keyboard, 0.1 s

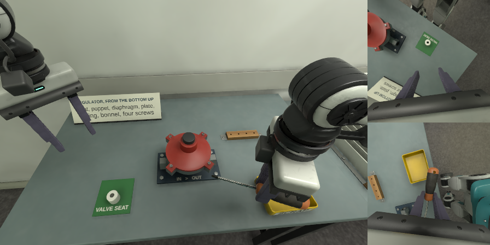R 177 365 145, 6 100 -2, -31 0 -95, 26. L -267 311 252, 0 100 0, -71 0 -70, 64. Base. Head 0 46. Camera 488, 0 72 70, 100 0 0

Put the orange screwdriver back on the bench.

R> a14 f9 s1 q5 x26
